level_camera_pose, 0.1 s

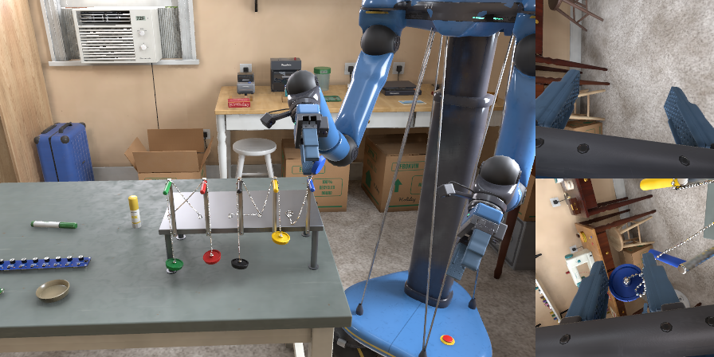R 88 328 834, 3 53 -85, -2 85 53, 39. L 378 499 703, -48 64 -59, 12 72 68, 94. Camera 636, 0 40 92, 100 0 0
R522582458503553415498585553039 L594625426452564441512572568094

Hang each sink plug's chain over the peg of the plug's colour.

R528585458503553415498585553036
